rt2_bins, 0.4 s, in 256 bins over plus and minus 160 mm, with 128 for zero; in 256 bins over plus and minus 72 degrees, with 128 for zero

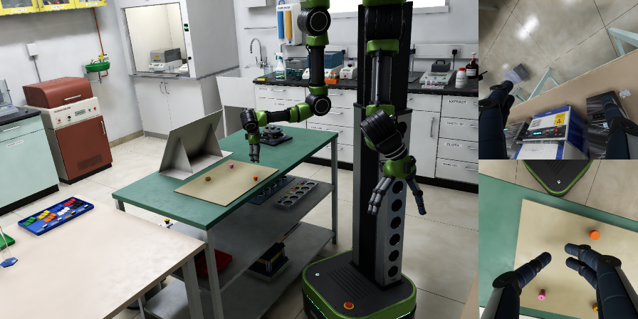R 361 -336 94, -1 -1 -100, 64 77 -2, 20, tips 0 -19 145, 12 18 147, -12 18 146. L 372 635 266, 25 28 -93, -95 23 -19, 126, tips 0 75 145, 12 -74 147, -12 -74 147. Base. Camera 1110 1389 848, -33 -87 -37, -92 39 -9

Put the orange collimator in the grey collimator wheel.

0 151 164 107 128 128 138 214 128 128 128 128 128 128 128 128 128 128 128 128 128 128 128 0 128 128 128 128 128 128 128 128 128 128 128 128
